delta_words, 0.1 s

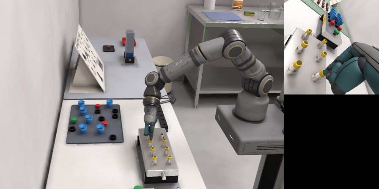R 68 694 1030, 3 99 -16, -26 -15 -95, 0, tips 18 36 68, 15 37 103, 6 37 63. Base. Camera 812, 2 45 89, 100 -5 0

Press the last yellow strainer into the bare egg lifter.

R down 9 away 1 tipaway 0t500501500i500502500m500500500 B500500500
